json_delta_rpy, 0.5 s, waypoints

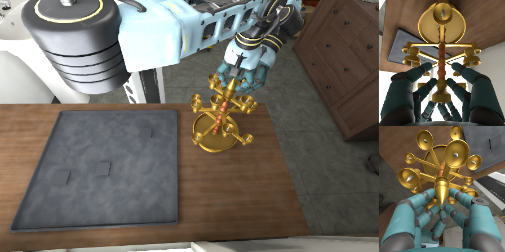R 409 -52 326, -3 12 -99, -97 -25 0, 21, tips 18 -19 131, 19 19 131, -19 12 130, -19 -13 130. L 422 10 267, -8 -71 -70, 99 -11 0, 34, tips 19 25 131, 19 -25 131, -19 -17 133, -19 16 133. Base. Camera 527 -448 686, -29 44 -85, 79 61 5

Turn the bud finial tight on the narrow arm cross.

{"right": {"position": {"x": 9.1, "y": -0.8, "z": -0.2}, "rotation": {"roll": 0.0, "pitch": 0.2, "yaw": -31.0}, "grip": 0.03, "thumb": {"thumb_x": 1.0, "thumb_y": 31.6, "thumb_z": -17.3}, "index": {"index_x": 0.0, "index_y": -43.6, "index_z": -29.1}, "middle": {"middle_x": 0.0, "middle_y": -37.0, "middle_z": -26.7}, "ring": {"ring_x": 0.0, "ring_y": 36.0, "ring_z": -25.7}}, "left": {"position": {"x": -0.1, "y": -1.0, "z": -0.4}, "rotation": {"roll": 0.7, "pitch": 0.1, "yaw": -0.3}, "thumb": {"thumb_x": 0.0, "thumb_y": -1.0, "thumb_z": -0.1}, "index": {"index_x": 0.0, "index_y": 0.1, "index_z": -0.1}, "middle": {"middle_x": 0.0, "middle_y": 12.5, "middle_z": -3.7}, "ring": {"ring_x": 0.0, "ring_y": -12.9, "ring_z": -4.4}}, "base": {"forward": -0.1, "left": -0.1, "turn_left": 0.0}}
